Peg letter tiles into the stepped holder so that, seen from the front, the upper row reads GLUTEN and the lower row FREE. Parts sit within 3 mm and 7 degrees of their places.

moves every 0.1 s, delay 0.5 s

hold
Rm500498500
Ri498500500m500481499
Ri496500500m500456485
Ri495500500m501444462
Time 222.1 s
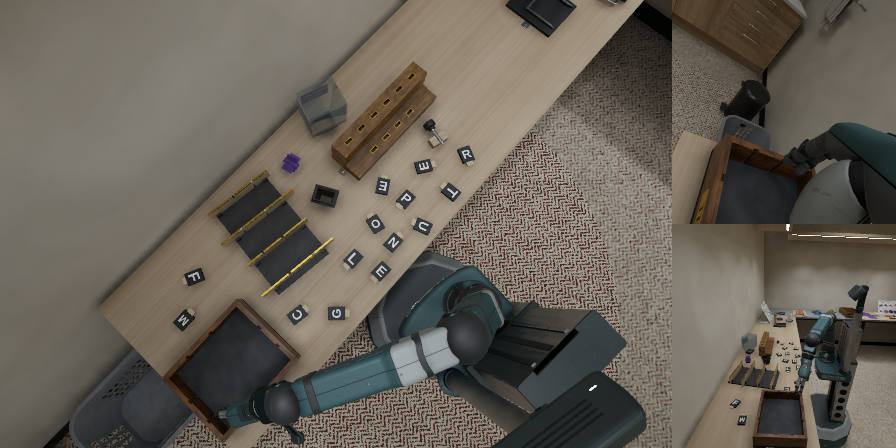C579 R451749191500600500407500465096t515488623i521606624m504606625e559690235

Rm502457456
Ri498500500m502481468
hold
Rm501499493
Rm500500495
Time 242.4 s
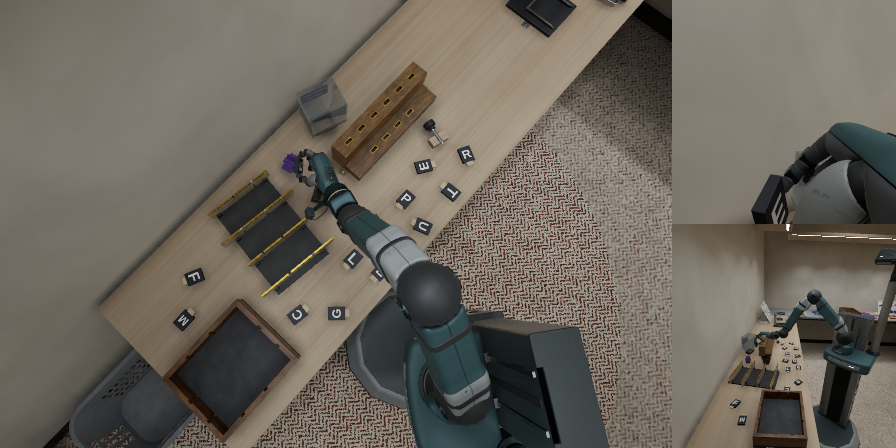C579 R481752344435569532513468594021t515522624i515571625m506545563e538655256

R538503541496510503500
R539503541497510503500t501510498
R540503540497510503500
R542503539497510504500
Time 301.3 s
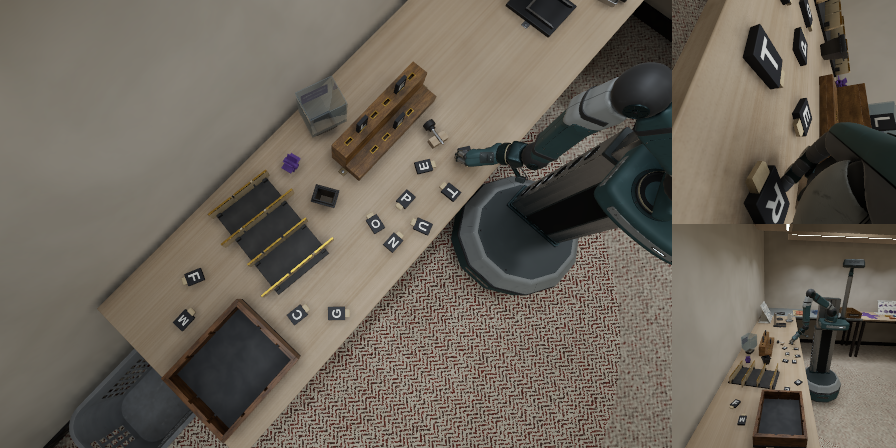C579 R604801370493588547401499487023t513520624i515572625m507543573e644665349

R501501504485522505500m500500497
R502501503486522506500m500500497
R502501504486523508500t503503499i500497499
R502502504487523509500
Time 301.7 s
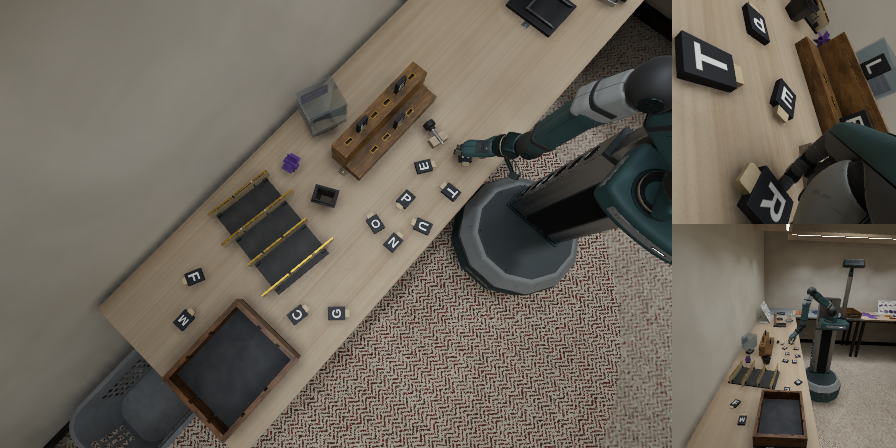C579 R604801370503597522402499518021t513521624i516572625m506543571e646662350

R503502503488522510500t502502500i500498500m500500501
R503501502488522511500t501502500m500500503
R503502502489521513500t501504500i500495500m500500502
R504503502490520514500t501503500i501495499
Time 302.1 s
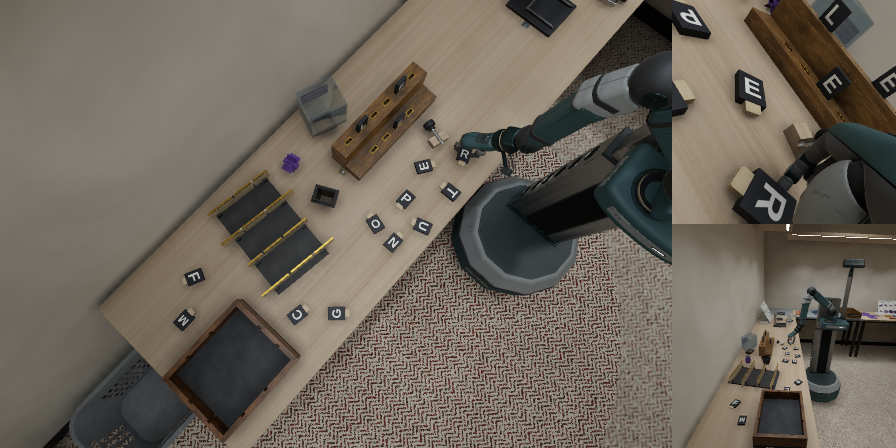C579 R604801371499600499413499549022t513521624i515572626m506544567e647662352

R505503501490520515500
R504504500491518516500t501502500i500497499
R504504500492516516500i500498500m500500501
R503504501494512513500t500502500m500500502
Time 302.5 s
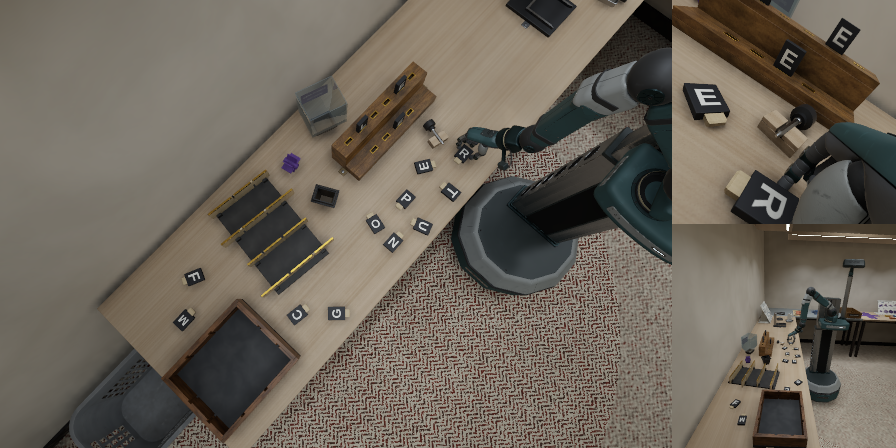C579 R604801371481597484434499575022t514521624i515573626m506543569e647664354

R501503501497507509500t500503500i501496500
Rt500509498i501490498
Rt500515497i501485496m500501498
Rt500516496i502484496m500500497
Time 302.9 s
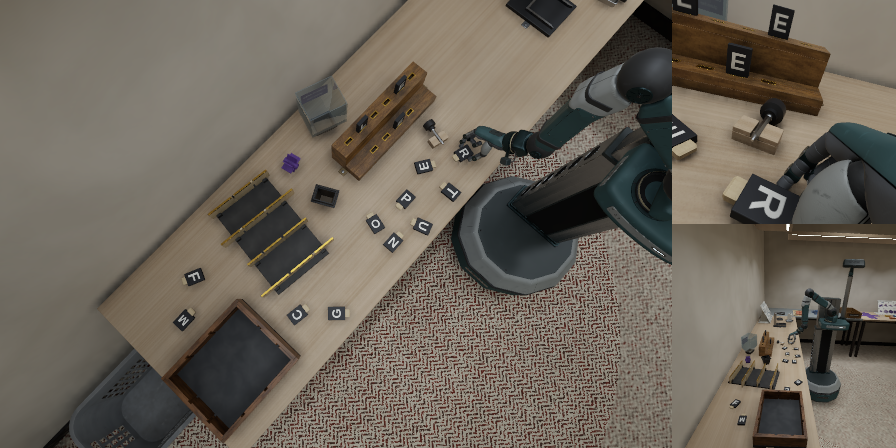C579 R605801371455587479457500590022t515521624i515573625m506543569e644670357

R501501501t500516497m500500497
R500497501m500500497
R499490501m500500497
R497479502503498501500t500514497i501488497m500500497
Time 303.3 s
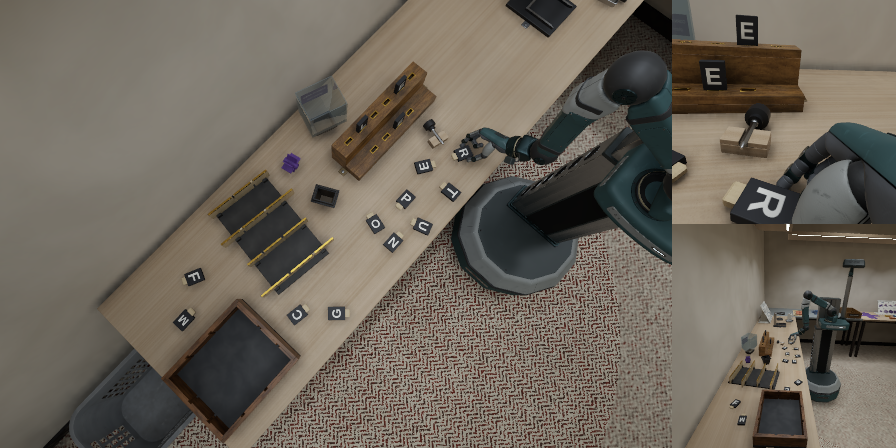C579 R605801371444581479466500594021t515521624i515572625m506543571e643673358

R493470502507495502500t500508499i500493499m500500497
R486465503512492503500t500507499i500494499m500501498
R480461504517489504500t500506499
R476460505520488504500m500501501
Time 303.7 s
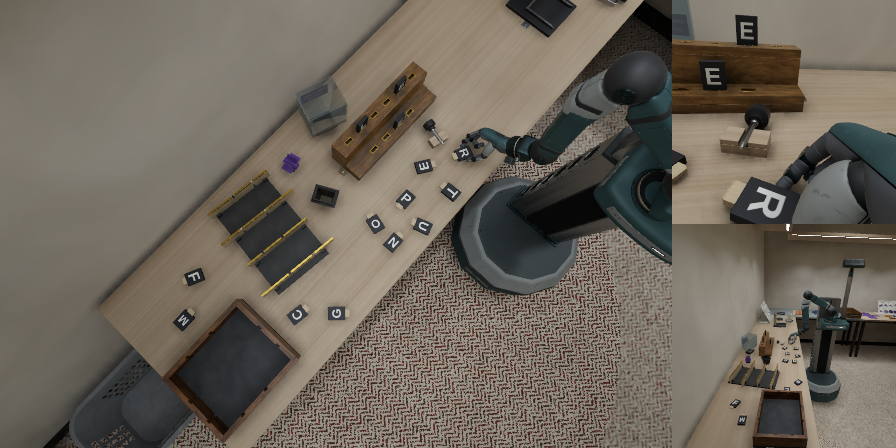C579 R605800371444581479466500594021t515522624i516571625m506544567e644671358

R474461505522488503500i501494499m500500501
R473462505523488502500
R472462504523489501500
R471464504522489500500
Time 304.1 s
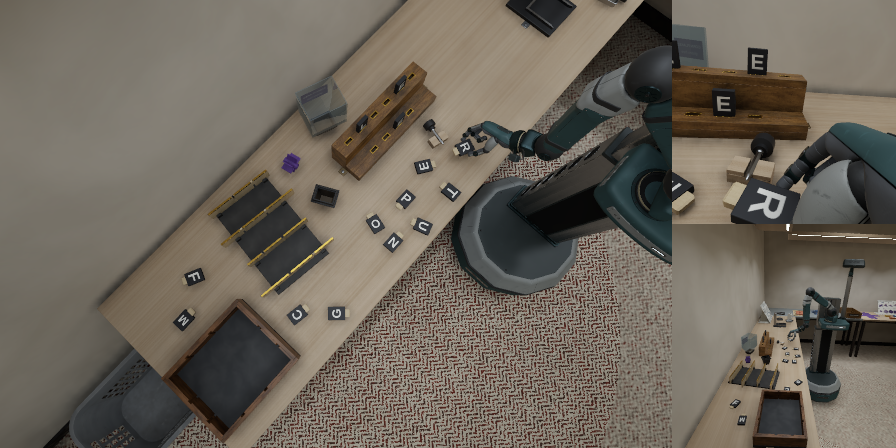C579 R601787373443581486458486590022t514521624i515572625m506544563e650661353

R470466504523490500500
R469469504524490499500
R467472503524490497500t501508499i501493499
R467475503524491495500t501507499
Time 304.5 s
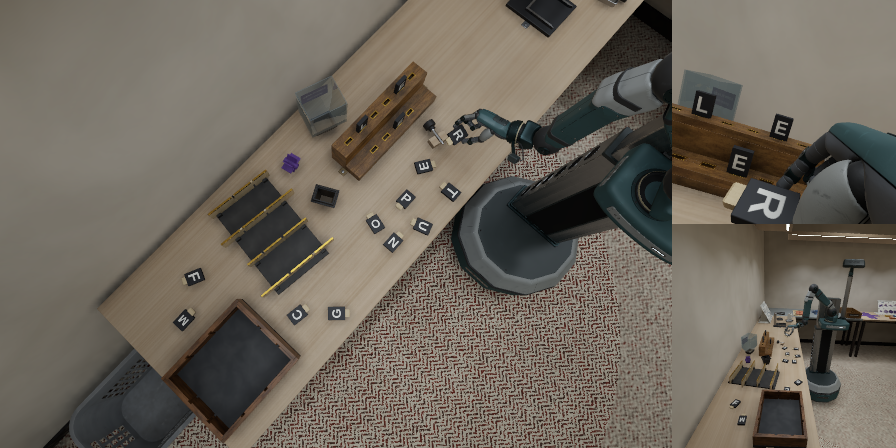C579 R589770376441581502444457571022t514521624i515572625m506545564e655653347

R467477503523492494500t501508499i501492499
R469479503520493493500t500507499i500493499m500500499
R474481502517494493500
R482486500513495495500t501509498i501492498
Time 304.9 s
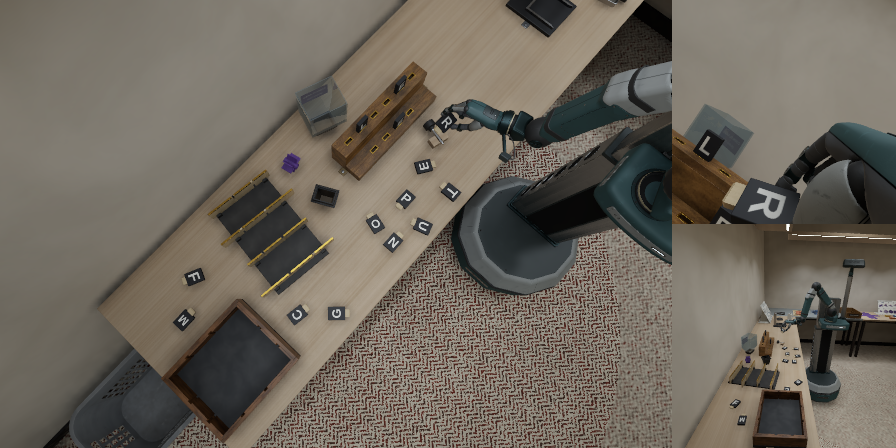C579 R576755378441578522434438542022t514521624i515572625m506545564e657650343

R488491500508497497500t501507499i501493499
R494496500t501506499i501494499m500500501
hold
hold
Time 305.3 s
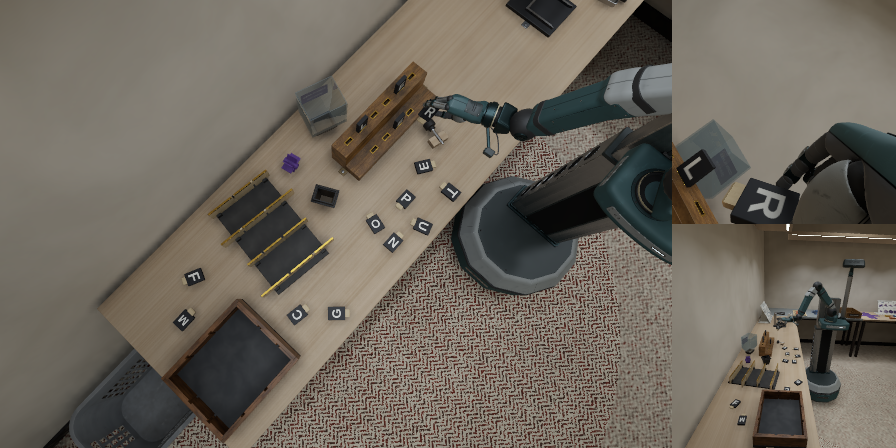C579 R562745381445573540424436513022t514521624i515572625m506545564e657649341

hold
hold
Ri500493499 B497500501
B489500506
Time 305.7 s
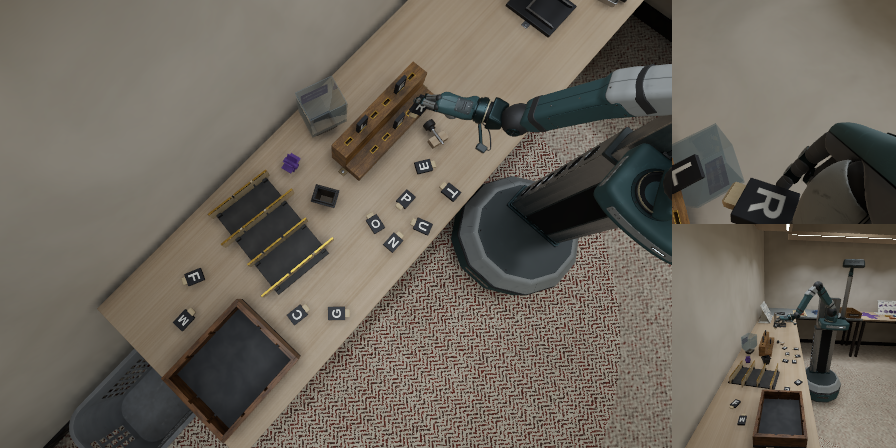C579 R558742381446571545421438503022t514521624i516572625m506545564e657649340

Rt500507499 B477500512
B465500515
B454500517
B446500524
B441499529
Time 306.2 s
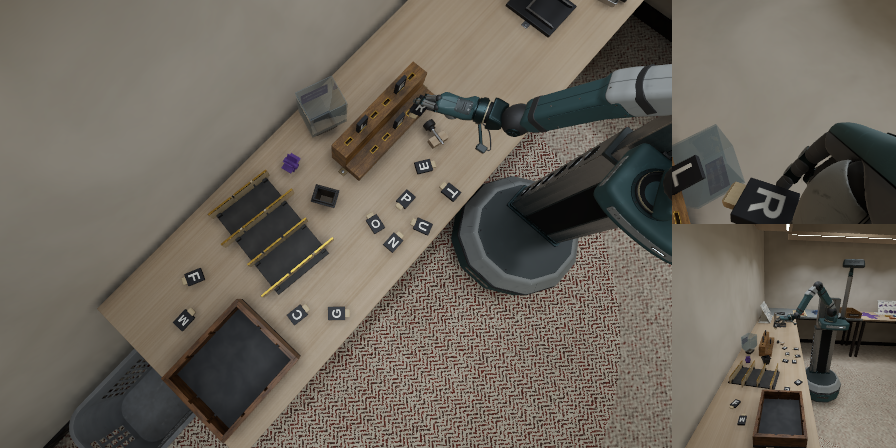C579 R558742380445571544421438503022t514521624i515572625m506545564e658649340

R500500499t500506499i501494499m500500501 B438499532
B436499532
B438499533
B442500532
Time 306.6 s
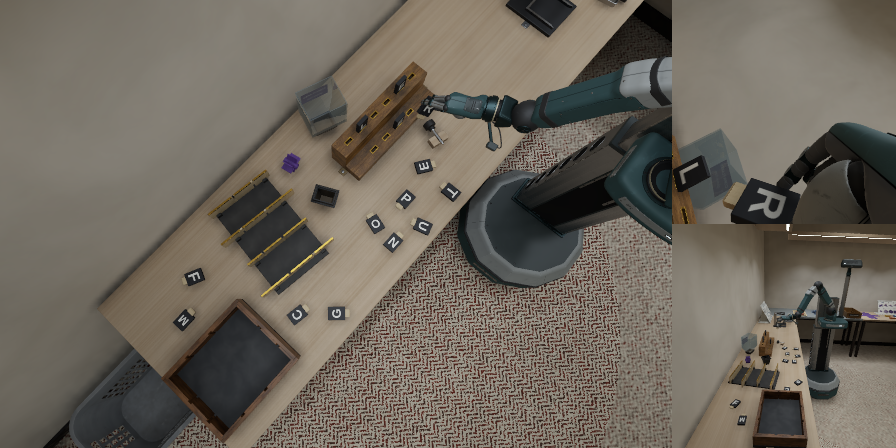C579 R566742381442571541422438497022t514521624i515572625m506545564e670649351

B449500528
B457500525
B467500521
B479501513
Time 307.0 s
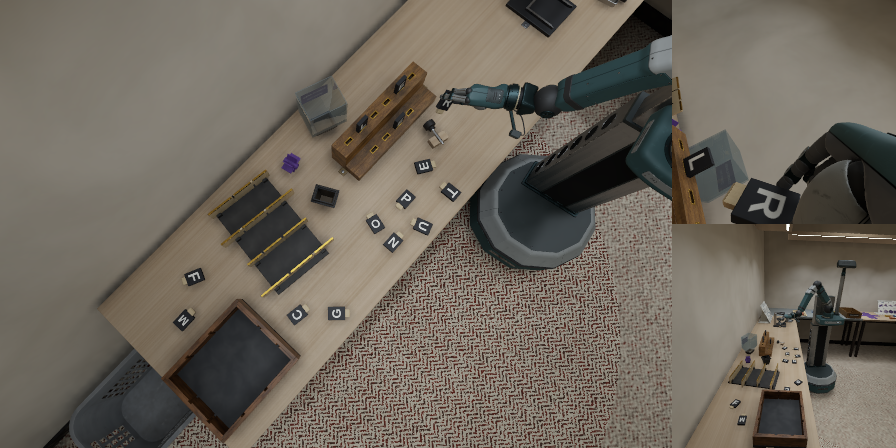C579 R579742386438571534422438489022t514521624i515572625m506545565e686649367

R499500500 B491501506
hold
hold
hold
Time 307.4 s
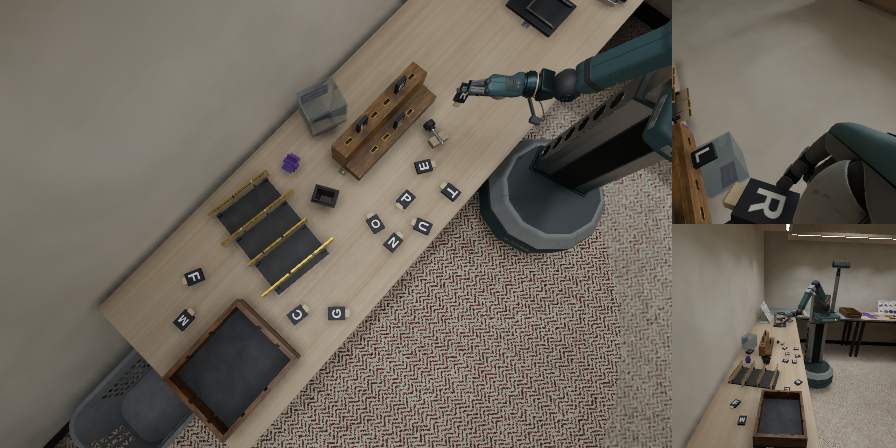C579 R589742391436571529424438483022t514521624i515572625m506545565e696649379

hold
hold
R495504498502499500500 B500500500
R489509497506498499500
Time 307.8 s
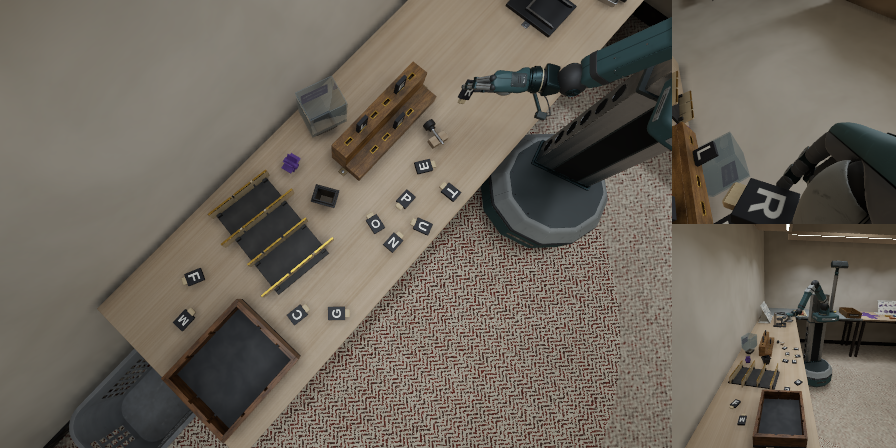C579 R590742392436571528424438482022t514521624i515572625m506545565e697649381

R478517494510496498500
R469524490514494497500
R461529487519492496500i501493499
R456533485522491495500t501508499i501492499m500500499
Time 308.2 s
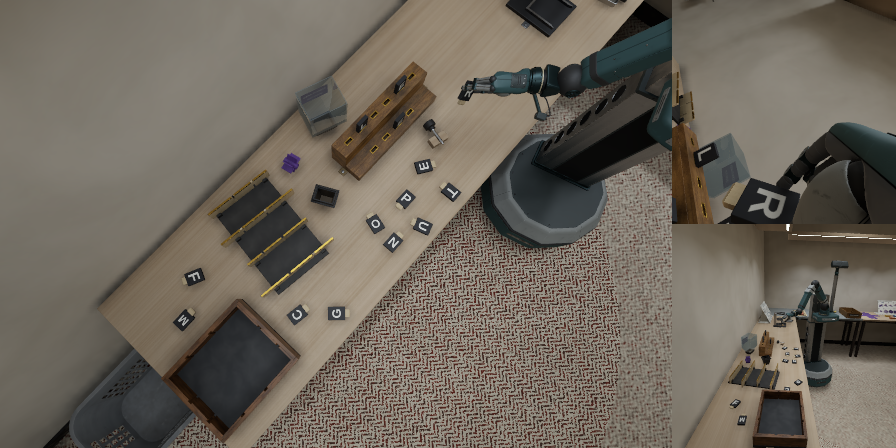C579 R590742392435571528424438481022t514521624i515572625m506545565e696650380

R454535483522490493500t501509498i501491498
R454535481522490492500t501511498i501489498m500500498
R455534481521489492500t501512498
R457533481520490492500t501513498i501487497
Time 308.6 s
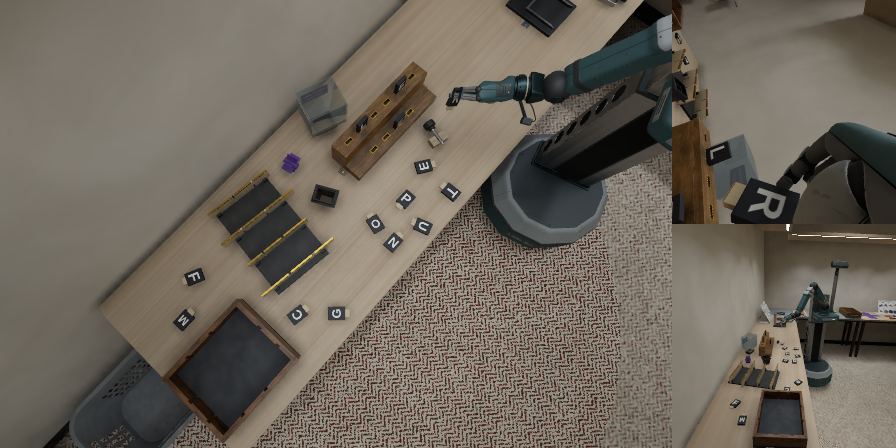C579 R579750389436568536424446465022t514521624i515572625m506545565e685660379

R463530486517491493500
R469527491513493494500
R478521497507496496500t501512498i501489498
R485515501503499499500
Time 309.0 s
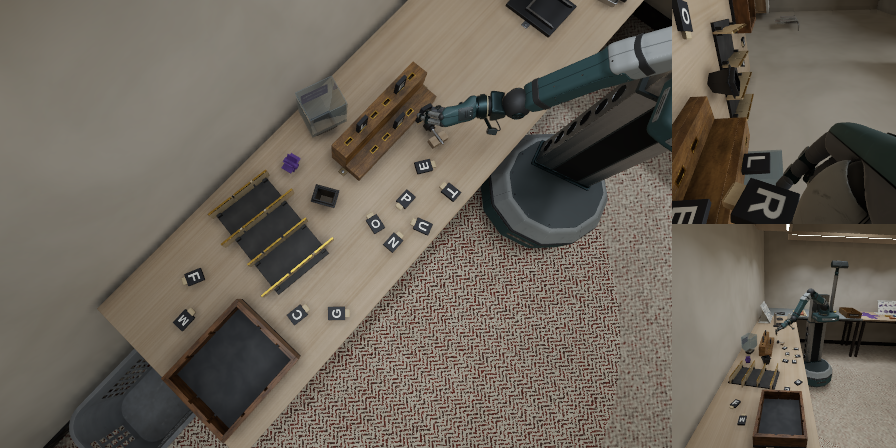C579 R559765383436560548426470440022t514521624i516571625m506545564e673678376

R491509503t501511498
R496506502t501507499i501493499
R499503501500500500500t501504499i501496499m500500501
Rt500504499m500500502
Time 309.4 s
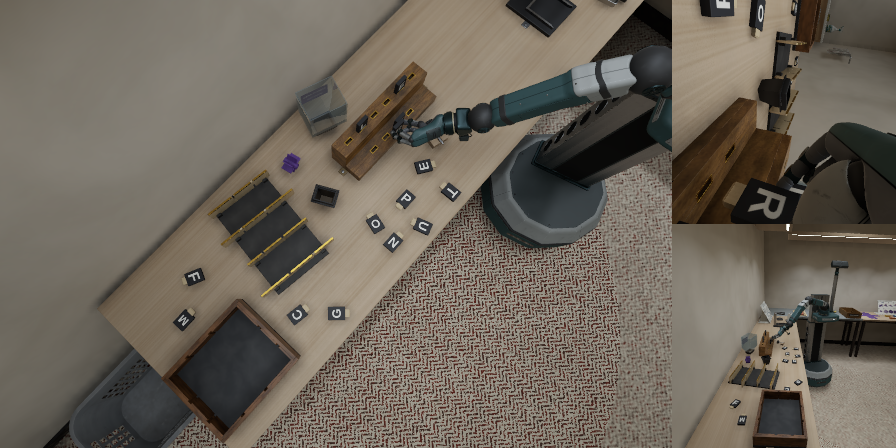C579 R544778379436555554432492427021t514521624i515571625m506545563e666697374

Rm500500503
Rt500506499i501494499
Rt500508499i500493499m500500501
Ri501492499m500500499
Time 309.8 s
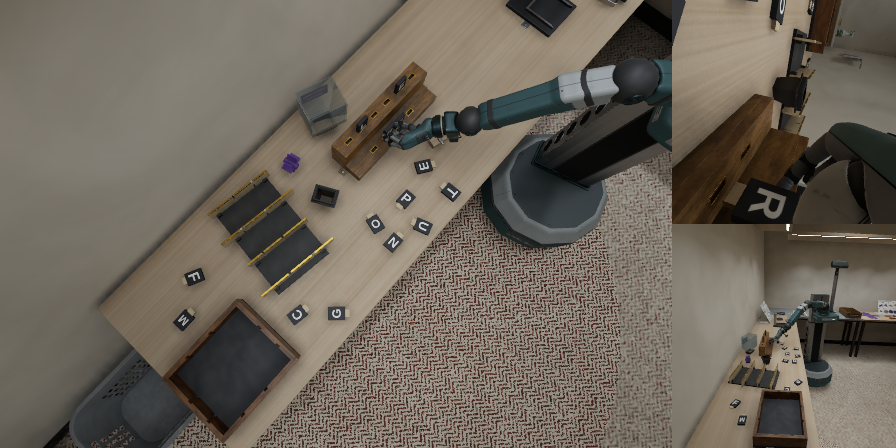C579 R541782380436554555432494427022t514521624i515572626m506545563e665702374

R500499500m500500498
hold
R500499499
Rt501507499i500493499m500500499
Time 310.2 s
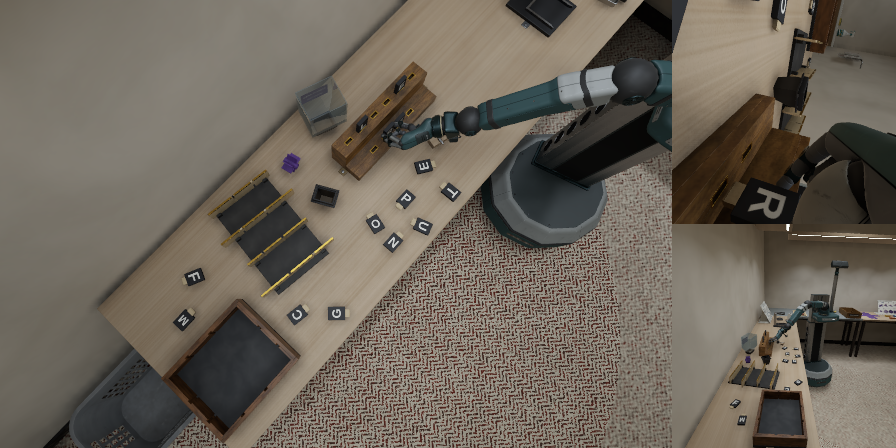C579 R541782380436554555432494427022t514521624i516572625m506545566e665702374

hold
hold
R500501501t501506499i501494499m500500501
R500502501
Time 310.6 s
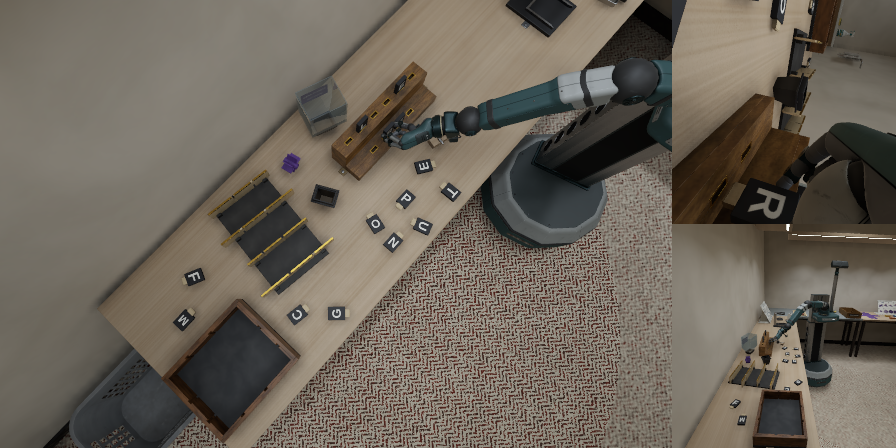C579 R541782380436554555432494427022t514521624i516572625m506545564e665702374

R500503501
R500504501501500501500t500506499m500500501
R500506501
R500507500
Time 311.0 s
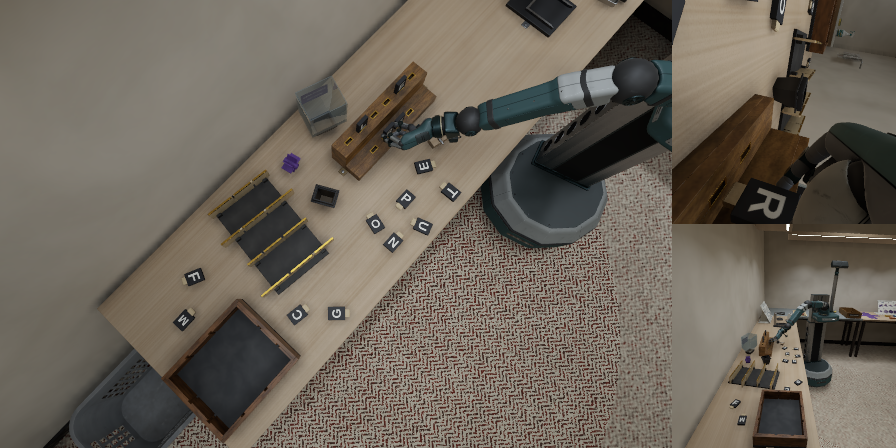C579 R541782380436554555432494427022t514521624i515572626m506545564e665702374

R500508500
R500508500
R501507500
R501505499
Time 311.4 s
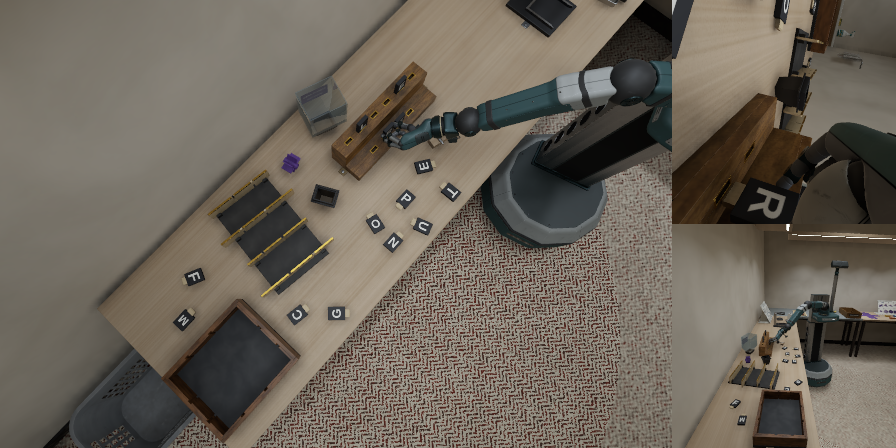C579 R540784380436553555432494427022t514521624i516572626m506545565e665704374

R500502499
R500501500
hold
hold
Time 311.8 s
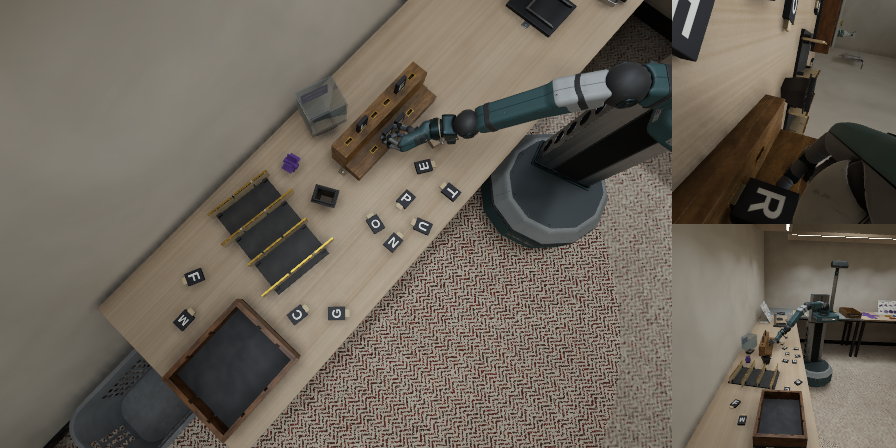C579 R540787380436553555432494427022t514521624i516572626m506545565e664706374

Rt501503500i500497500
Rt501500500i500499500
Rt500498500i500502500
Rt500496500i500504500
R500499500t500494500i500506500m500500502
R501498499t501495500i500504500m500499505
R504494497t501497500m500499507
R507491493500499500500
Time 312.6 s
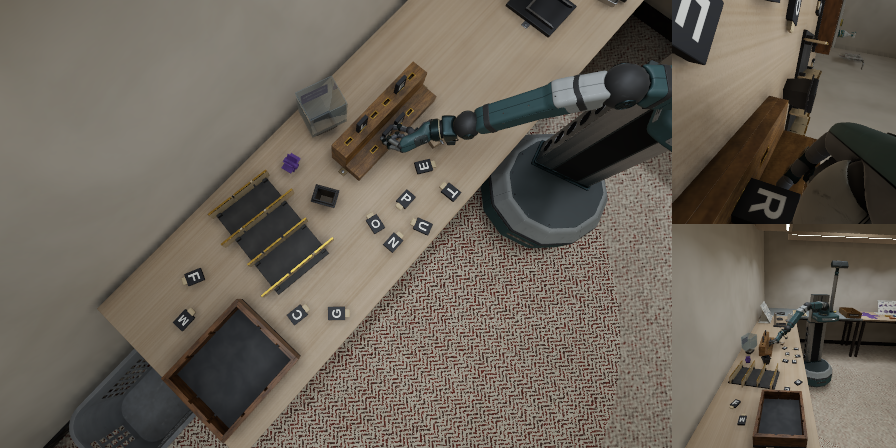C579 R541788380436553555432494427024t514520624i515573626m506545565e664707374

R510488487500498500500t501500500m500500504
R512487480500497499500t501495500i500505500
R513491469499496498500t501494500i500506500
R513496459498495497500m500500501
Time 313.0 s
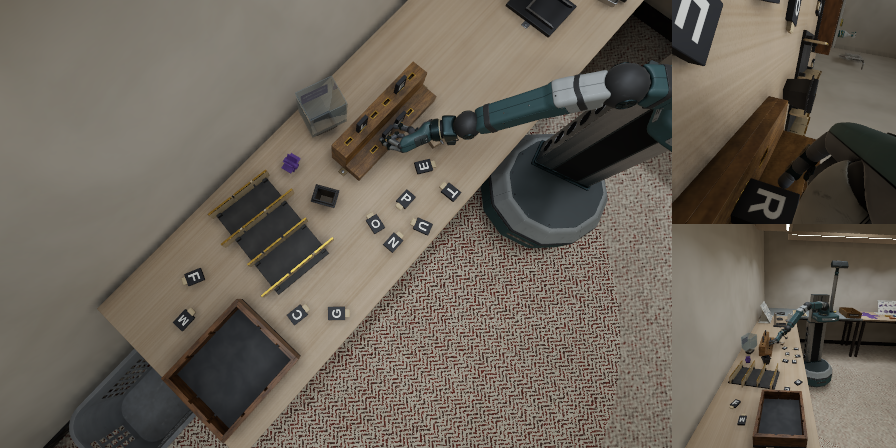C579 R541787379436553555432494427031t514515624i515578626m506544570e664705374

R514502452498494496500
R515506447498493495500t500499500
R517507445498493495500
R518508445498493495500
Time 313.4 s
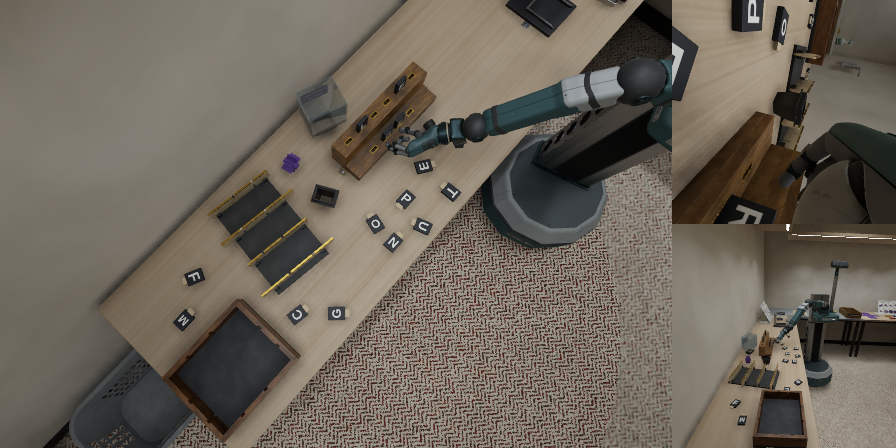C579 R546782370434554552436494424036t515512624i515582626m506543574e666696370

R520508445498493495500
R522508446498493494500
R524507447499493494500
R524507449499493495500
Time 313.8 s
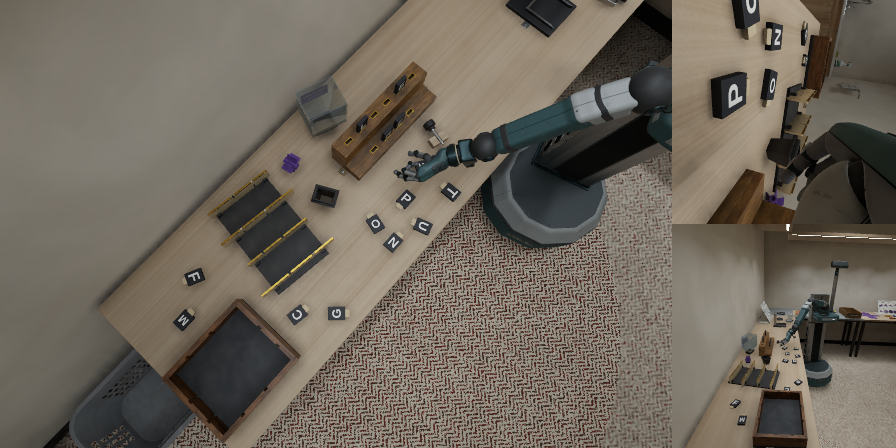C579 R553784348433560544443496418040t515509624i515584626m506543574e668692361

R523507455499494496500
R520506463499495496500
R515504473499497497500
R510503483500498498500
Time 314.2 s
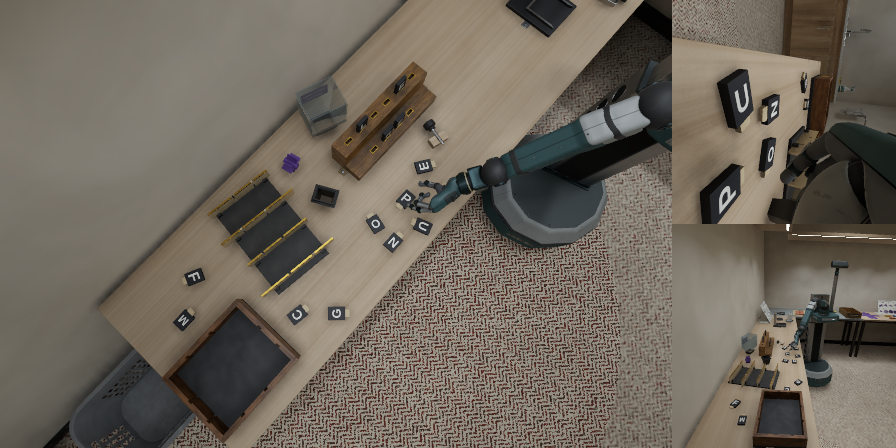C579 R563788325434566535451498413040t515509624i515584626m506543574e671690351

R505501492500499499500
R502500497
hold
hold
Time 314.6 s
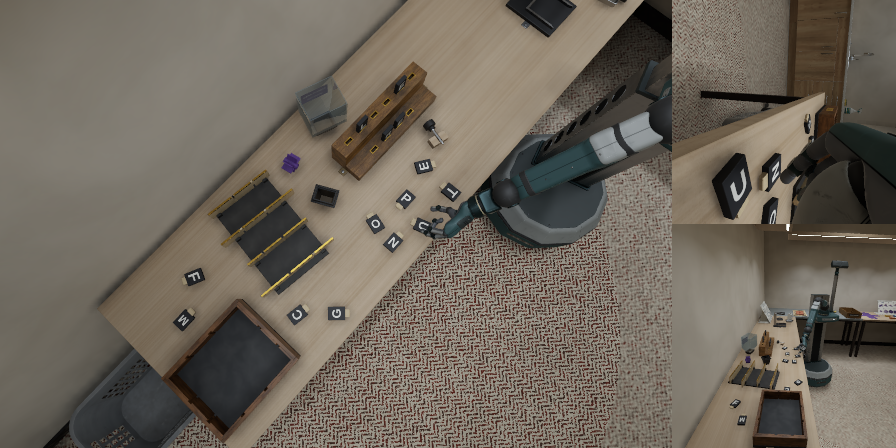C579 R571790309435570530458500409040t515509624i515584626m506543574e674690344

R498505501t500504500i500496500
R496510502t500507500i500495500m500500499
R494516503t500504500i500497500m500501500
R494518502500500501500t500507499i500493499m500500499
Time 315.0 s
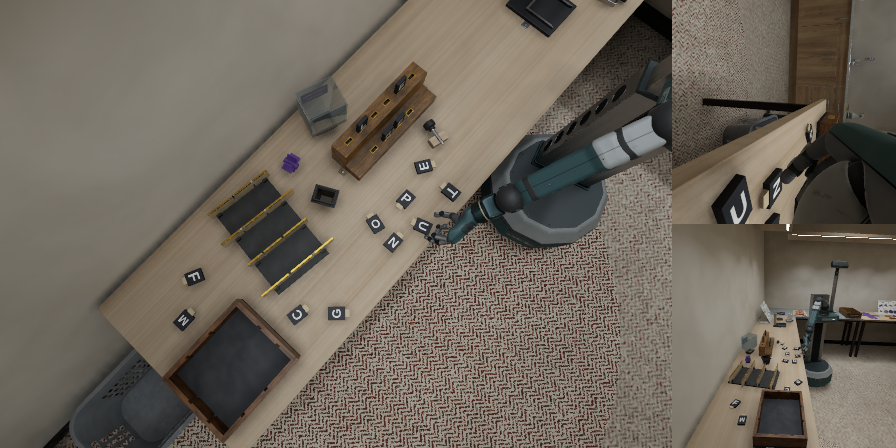C579 R573791307436571529459500409040t515509624i515584626m506543574e674689343

R496518502t500499500i500501500m500500501
R498514501500500500500t500504500i500495500
R499509500t500503500i500495500
R500506500t500504500i500495500
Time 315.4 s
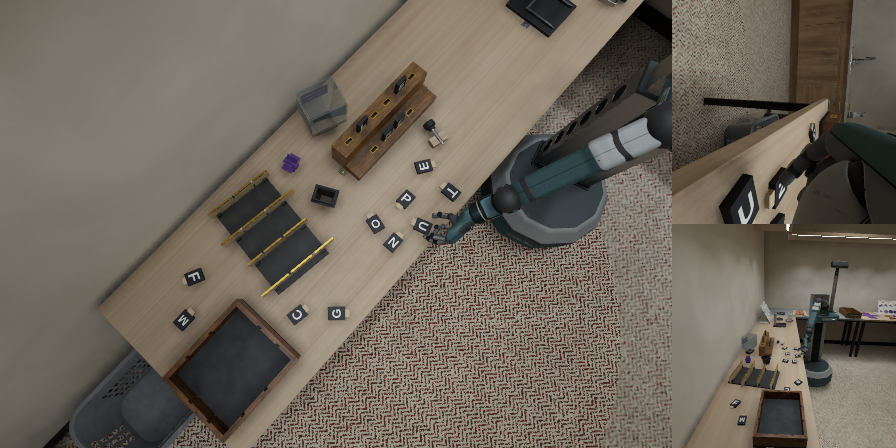C579 R571795308436571530458500409033t515514624i515580626m506544574e673693343

Rt500504500i500494500
Rt500504500
hold
Ri501495499m500500499
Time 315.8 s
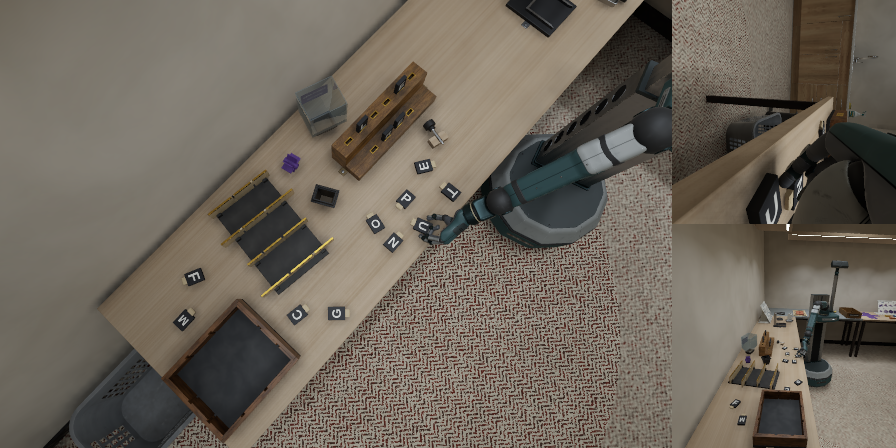C579 R570801308436571530458500409027t515517624i515575626m506544575e671699343

Rt501511498i502487497m500500497
R500496501t502518496i503480495
R500490502i502482495m500500497
R497480506497503501500t501512498i501488497m500500497
R495474513494506502500t501506499i500493499m500500497
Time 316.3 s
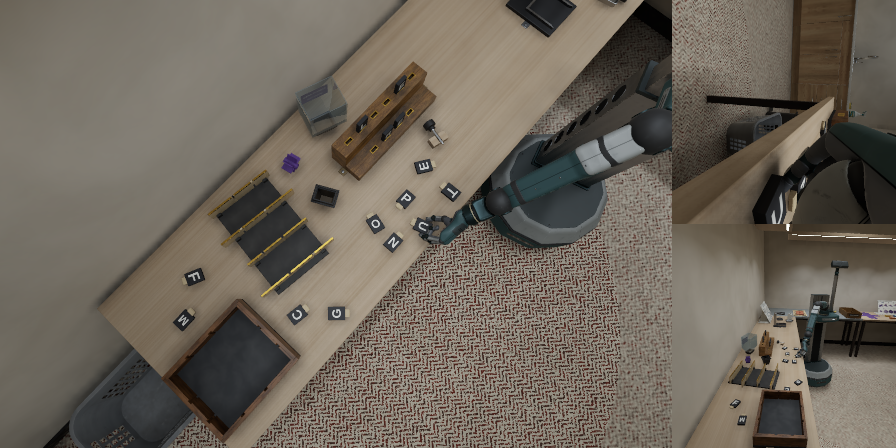C579 R570802308436570530458500409023t515520624i515572626m506544574e671700343

R492471524490509503500m500500497
R489470533486512504500i500494499m500500497
R487471541483515505500m500500497
R486473546481516506500t500506499m500500497
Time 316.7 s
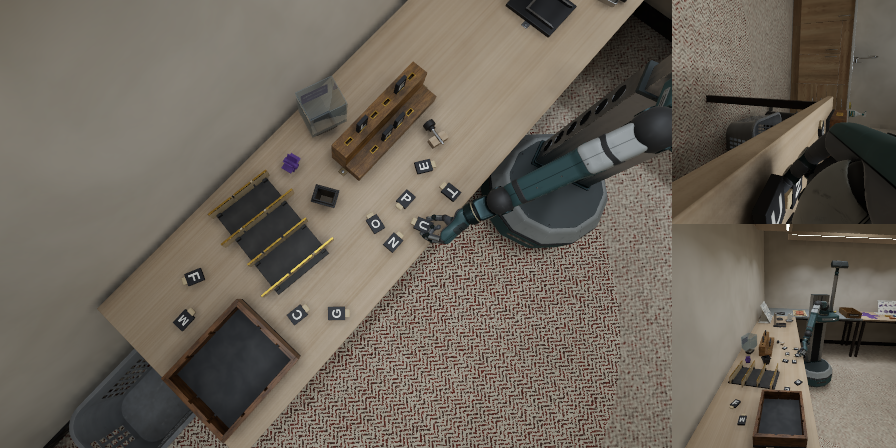C579 R569797309436571530457498410021t515521624i515570625m506544571e672696344

R487474548481516506500i501494499m500501498
R488474549481515506500
R490474549481515505500
R491473550481515505500m500500501
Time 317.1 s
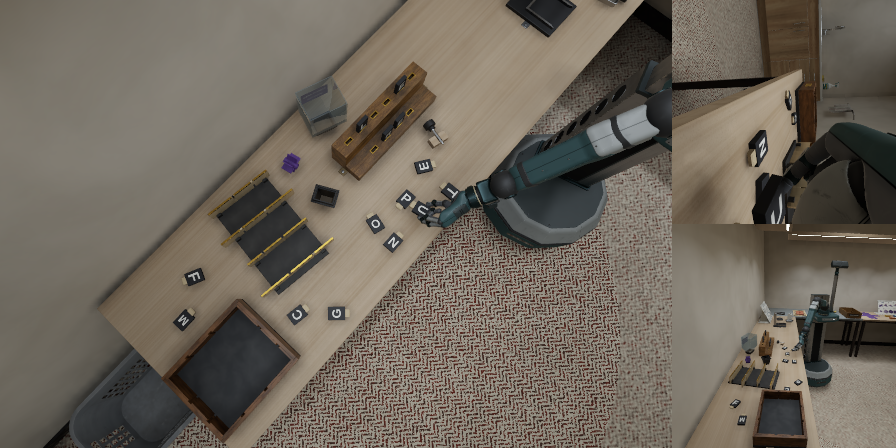C579 R565785322437573527442479421022t516520624i515571626m506544567e672687351

R492473551481514504500
R494474551481514504500
R495474551481513503500
R497474551482513503500
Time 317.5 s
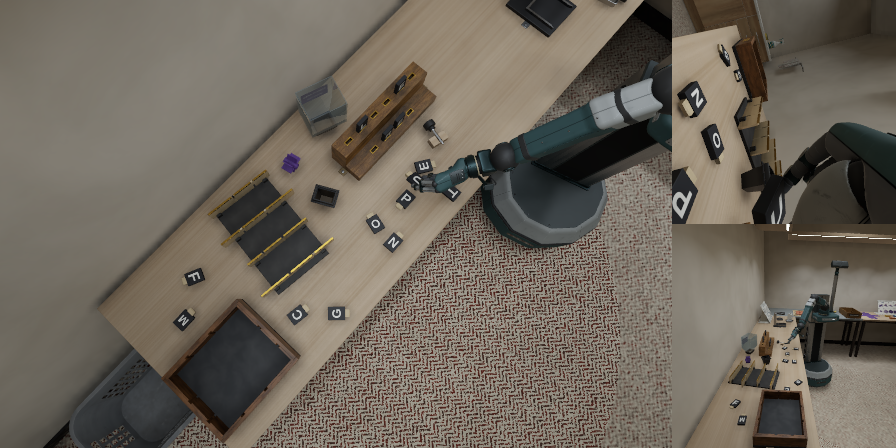C579 R560773343437575520429454447023t515520624i515571626m506545565e672682361

R498474551482513503500
R499474551481513502500
R501474551481512501500
R502474551482512500500
